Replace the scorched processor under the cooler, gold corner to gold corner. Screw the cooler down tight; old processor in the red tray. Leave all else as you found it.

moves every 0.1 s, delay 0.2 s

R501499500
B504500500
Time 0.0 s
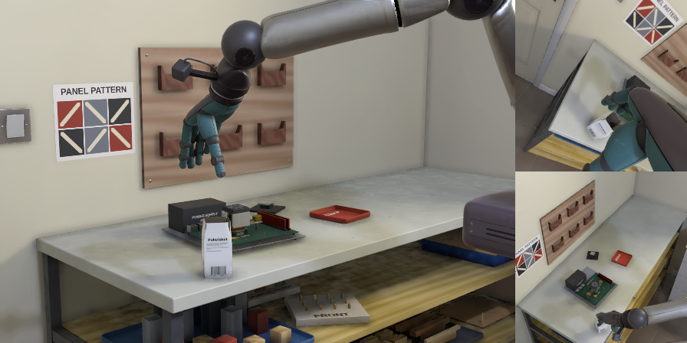C510 R476550551500600500442500582096t515488623i521606624m504606625r487607622l472604602e580477517

B515500500
B530500500
B544500500
B554500500
B560500500
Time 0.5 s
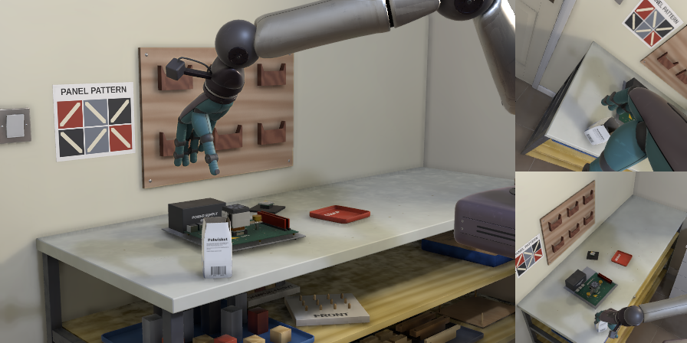C510 R472549557500600500442500582096t515488623i521606624m504606625r487607622l472604602e577477522

B562500500
B560500500
B554500501
B544500501
B531499500
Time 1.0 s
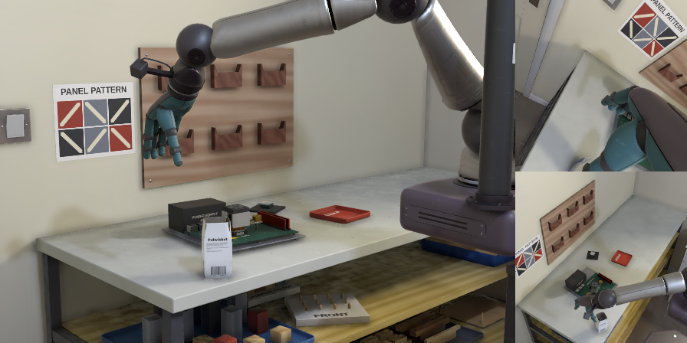C510 R453550583500600500442500582096t515488623i521606624m504606625r487607622l472604602e559477547

B516499500
hold
hold
hold
hold
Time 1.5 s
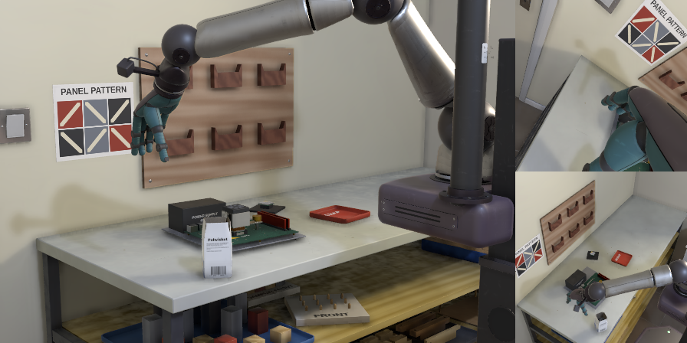C510 R447549592500600500442500582096t515488623i521606624m504606625r487607622l472604602e551476558

hold
hold
R502499500
hold
hold
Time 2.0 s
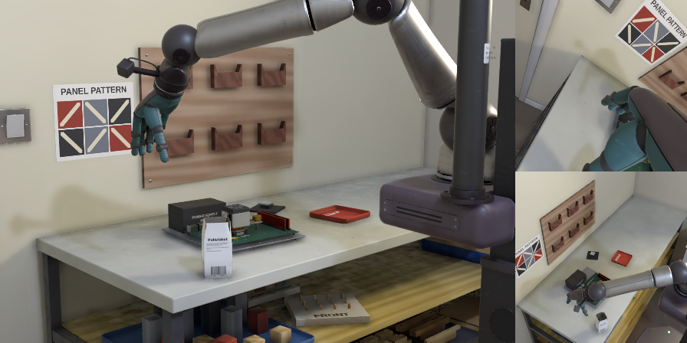C510 R447550592500600500442500582096t515488623i521606624m504606625r487607622l472604602e551477558

hold
Rr500498500
Ri501500500m501500500r500475500l501490505
Ri502500500m502500500r501445484l504460505
Ri502500500r502441459l507438483
Rr502462446l506448457
Rr501487462l503476456
Rl500497473
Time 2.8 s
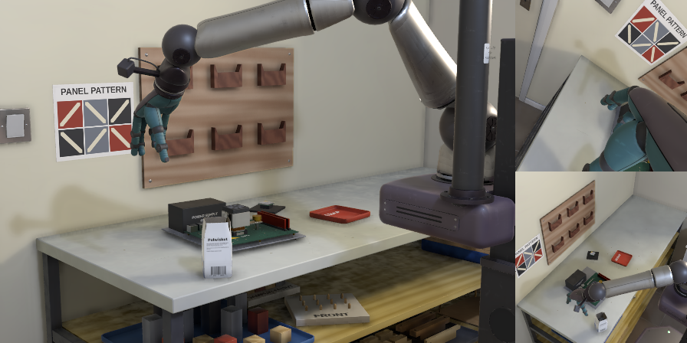C510 R447550592500600500442500582096t515488623i523605624m506606625r488553605l476563606e551477558

Rr501500496l500500493
R502500501t500506501i501491501m500493500l501501496
R505501505t500512501i501485501m500488500
R510504512500501500500t500513501i500486501m500488500
R519508524500502500500t500513500i500489500m500488500
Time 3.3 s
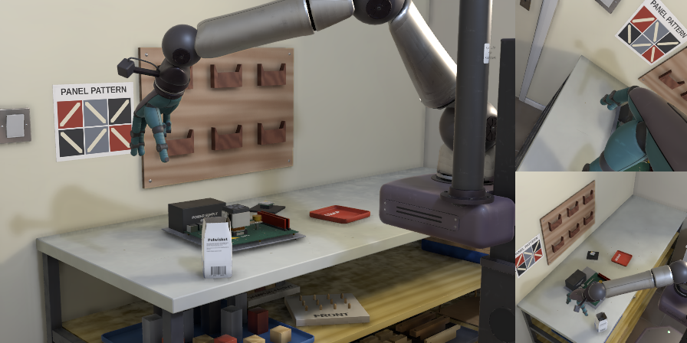C510 R447550592500600500442500582096t515488623i523605624m506606625r490540567l478538562e551477558

R528513535500503500500t500512500i500489500m500488500
R536517545500503500500t500513500i500490500m500488500
R540519551500504500500t500513500i500489500m501488500
R543521554500504500500t500511500i500489500m501488500
R543522555500504500500t500509500i500495500m500495500
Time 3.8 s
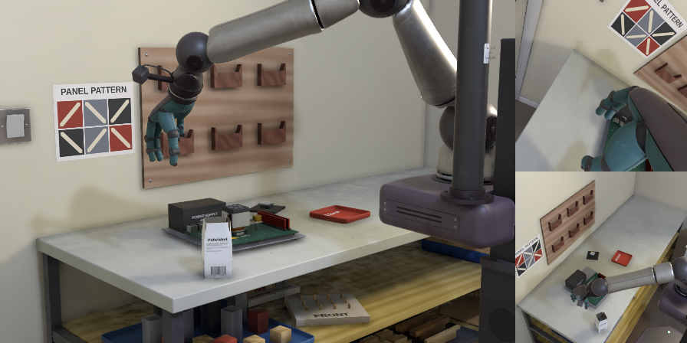C510 R454553602500600500444500583059t515510624i524582626m506584625r490540566l479539560e554473560

R544522555500504500500t500502500i500496500m500495500
R544521555500504500500t500502500m500497500
R543521555500504500500t500503499i500496499m500497499r500500499
R543521555500504500500t501515497i499492498m500492498r500500497l500500498
R543521555501504500500t500505499i500497499m500497499r500500499l500499500
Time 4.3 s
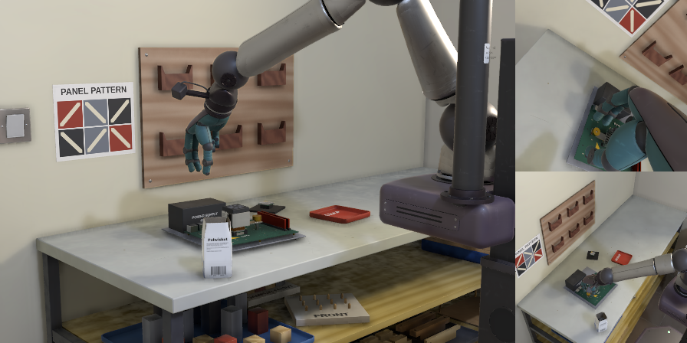C510 R471562623500600500449500586037t515521624i524572626m506573625r490540566l479539560e557468567

R544521555501504500500t500497501i500503501m500501501r500500501
R544521555500505500500l500500501
R543521554500504500500
R541521551500504500500i500501500
R537519546500503500500
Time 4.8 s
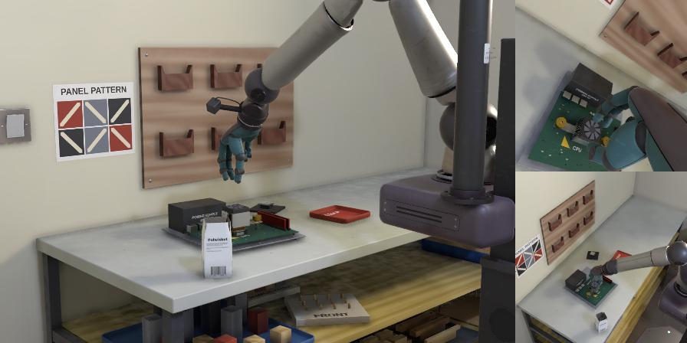C510 R487571645500600500454500589031t515524624i524570625m506570625r491540566l479539559e556466576

R528516535500503500500
R519512524
R511508512
hold
hold
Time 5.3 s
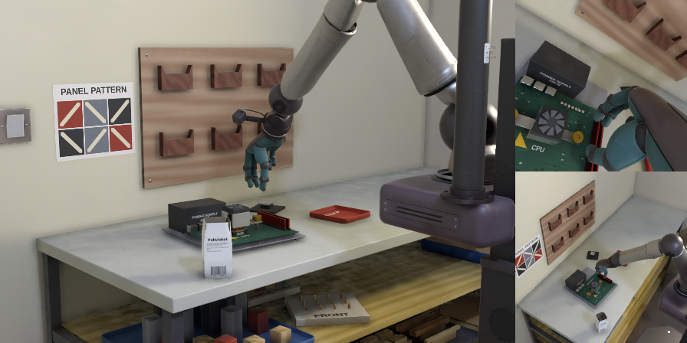C510 R500578663500600499458501591034t515522624i524571625m506571625r491540566l479539560e554466588

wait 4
R502498500
hold
hold
hold
R502500500
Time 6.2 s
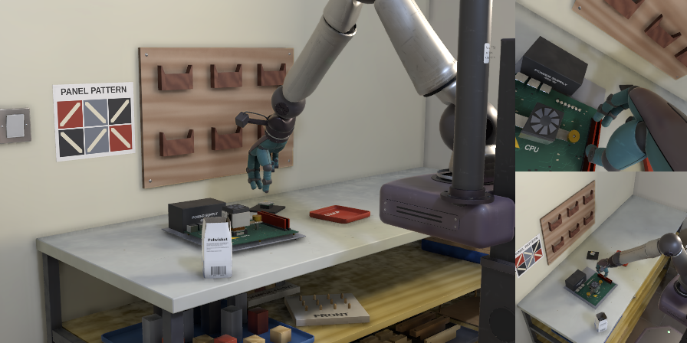C510 R502579664500600500458501591034t515522624i524571625m506571625r491540566l479539560e553466589

R501503499500503501500
R500506499500507501500
R498512499500514500500
R496517499500519500500
R496520499501523500500
R496522499501524500500
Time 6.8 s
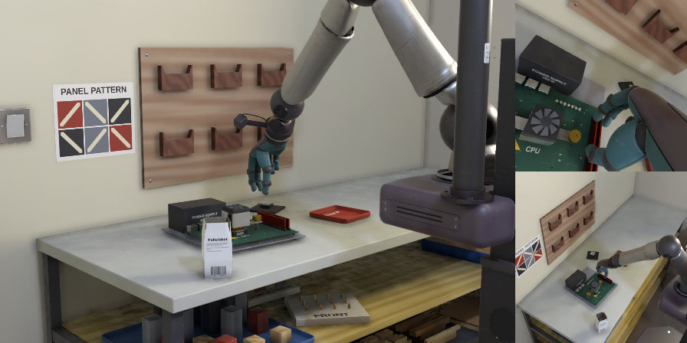C510 R501581664500600499464500593034t515522624i524571625m506571625r491540566l479539560e551468587

R498522499501525500500
R498523499500525500500
R499523500500525500500
R500522499500524500500
R501518500500520500500
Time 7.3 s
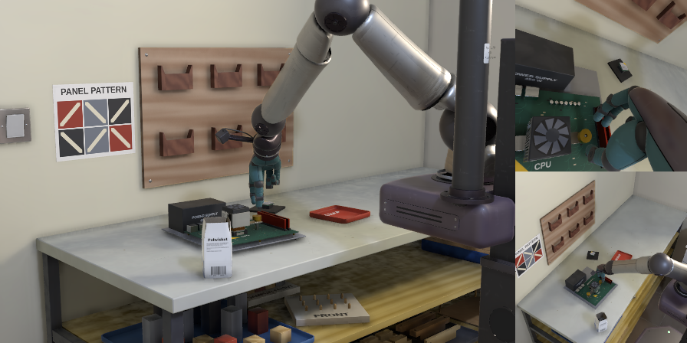C510 R500590663500600500496500600034t515522624i524571625m506571625r491540566l479539560e538482576

R501514499500515500500
R501508500500509500500
hold
hold
R502500500
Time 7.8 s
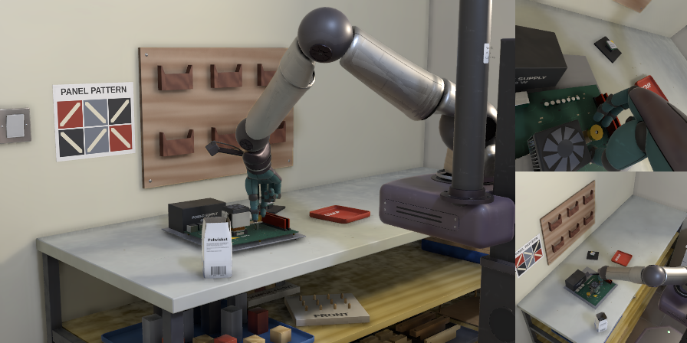C510 R499597663500600500520500598034t515522624i524571625m506571625r491540566l479539560e531493573

hold
hold
R502499499t500512500i500488500m500489500
R503499499t501512498i500494499m500495499r500500499l500500499
Rt500504500i500496500m500496500r499500500l501500500
Rt500501500i500499500m500495500l500500501
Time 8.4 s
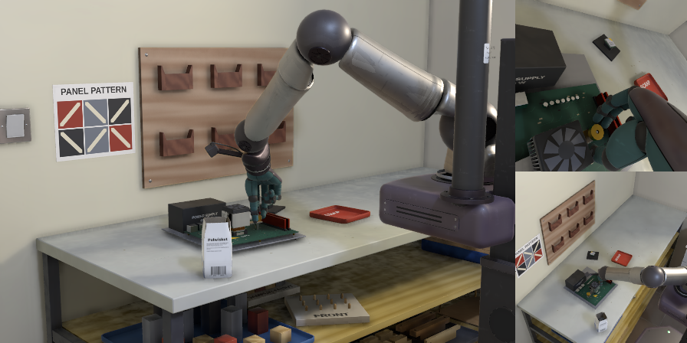C510 R499598663500600500523500597023t515528625i524566626m507566626r491540566l479539559e531494573

Rt501516495i499490497m499491497r500500499l500500499
Rt503533485i497481493m499484492r500500497l500500497
Rt504536482i497479492m499484491
R501499500t505528488i497483494m500490496r500500497l501501497
R501499500500494501500i497482493r500500497
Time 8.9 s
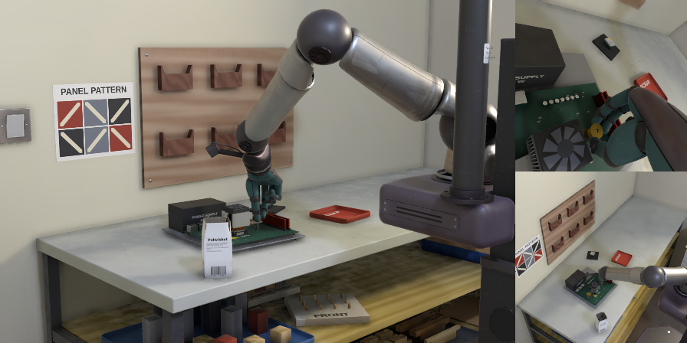C510 R500598663500600500523500597011t514534623i524563625m506558623r490540564l479539558e531494573

R501499500500486501500t506529487i496481493l501501498
R501499501500475500500t505524490i497484495m499493497r500500497l500500498
R500499501500466500500t504522491i497485495m499495497l500500498
R500499501500460500500m500495498r500501497l500500498
R500499501500458500500i497484494l500501498
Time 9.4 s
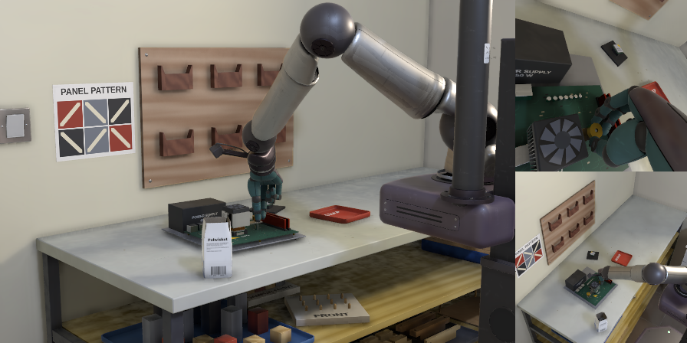C510 R500598663500600500511500599011t516534623i525563625m506557623r490540560l479540555e532491574

R500500500500456501500t500524490i497483494r500501498l500501498
R499500500500456501500t498523491i497484494m500498499r500501498
R499500499500455501500t497522491m500499499l500501499
R499499499500455501500t497521492i497485495r499501499
R499499499500456501500
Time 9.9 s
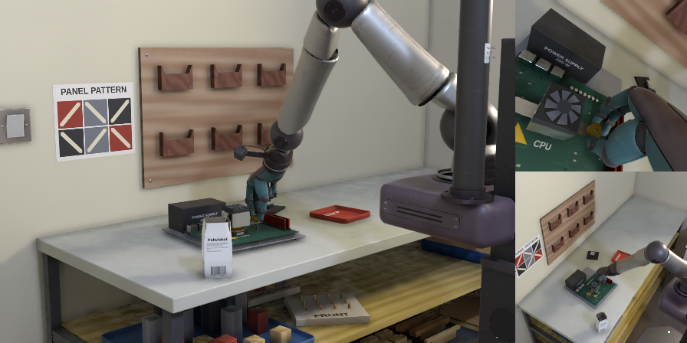C510 R500598664501600500457501590011t519534624i524563625m506556623r490541557l478541552e541477592

R499499499500457501500t499523491i497483494m500496499r500502499e550489584
R499499498499463501500
R500499498499470501500t501526490i498481494m500493498r500501500
R500499498500480501500t501525490
R500499498t502524490m500494497
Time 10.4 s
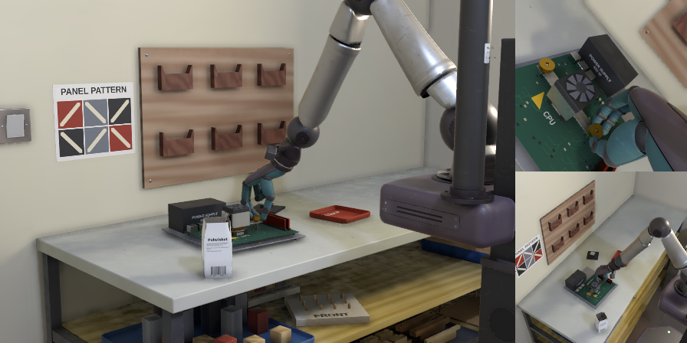C510 R500598664501600500413500549011t515534623i523564625m506558624r490543556l478542551e558469624

Rt501520492i497485495m500495498
Rt502516494i497487495m500497498
Rt502514495i497488496m501498499
Rt502512496i498489496m501499499
Rt501507498i499494498m500499500
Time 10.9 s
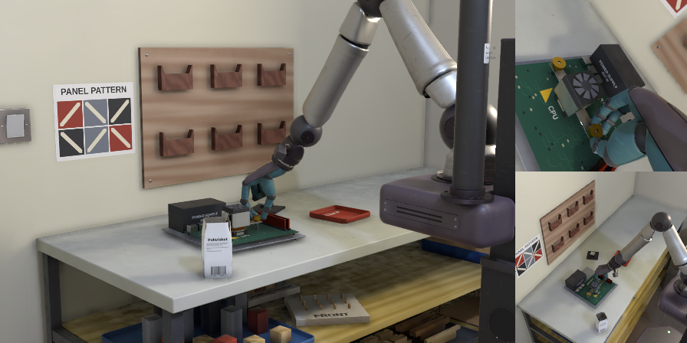C510 R500598664500600501407499537012t514534624i524563626m506558624r490543556l478542551e566470634

Rt500501500i500499500m499499500
Rt500499500i500502500m499501500
Rt500497500i500504500m500504500
Rt500492500i500509500m501511500r500499502l500499501
Rt501490500m501514500r500497503l501498503
Rt501493500i499504499m501511500r500498506l501498506
Rm500504500r500500504l500499504
